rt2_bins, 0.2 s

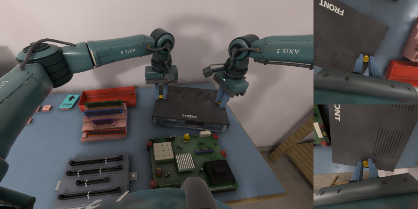R 556 -123 67, 1 1 -100, 88 47 1, 16. L 538 104 69, -2 -1 -100, -27 96 -1, 16. Base. Camera 108 19 438, 70 17 -69, 23 -97 0

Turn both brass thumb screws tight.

0 128 131 128 127 128 113 228 142 131 128 129 128 112 228 128 128 128
